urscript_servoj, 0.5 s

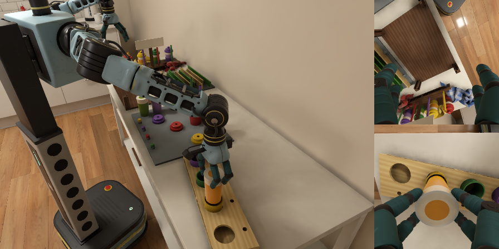R joints 73 117 -105 68 110 -66 -122, 117 -737 165, 0 0 -100, 38 92 0, 40, tips 19 -27 130, 19 29 131, -19 29 131, -19 -28 131. L joints 87 51 -71 111 -88 107 -172, 443 198 347, 4 3 -100, -62 78 0, 112, tips 19 66 131, 19 -66 131, -19 -66 131, -19 66 131. Torso joints 752. Base. Camera -314 -1065 707, 59 59 -55, 68 -73 -5
servoj([1.2690, 2.0393, -1.8271, 1.1880, 1.9208, -1.1458, -2.1258]) # right
rq_move(164) # right
set_thumb([0.019, -0.027, 0.130]) # right
set_index([0.019, 0.029, 0.131]) # right
set_middle([-0.019, 0.029, 0.131]) # right
set_ring([-0.019, -0.028, 0.131]) # right
servoj([1.5226, 0.8882, -1.2406, 1.9309, -1.5440, 1.8612, -3.0066]) # left
rq_move(0) # left
set_thumb([0.019, 0.066, 0.131]) # left
set_index([0.019, -0.066, 0.131]) # left
set_middle([-0.019, -0.066, 0.131]) # left
set_ring([-0.019, 0.066, 0.131]) # left
set_torso([0.752])
set_base([0.000, 0.000, 0.0000])

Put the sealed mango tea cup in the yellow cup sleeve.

servoj([1.3480, 1.9387, -2.0617, 1.0968, 2.0169, -1.0058, -2.1745]) # right
rq_move(198) # right
set_thumb([0.019, -0.012, 0.126]) # right
set_index([0.020, 0.005, 0.123]) # right
set_middle([-0.018, 0.004, 0.123]) # right
set_ring([-0.018, -0.004, 0.123]) # right
servoj([1.5222, 0.8899, -1.2403, 1.9323, -1.5439, 1.8608, -3.0071]) # left
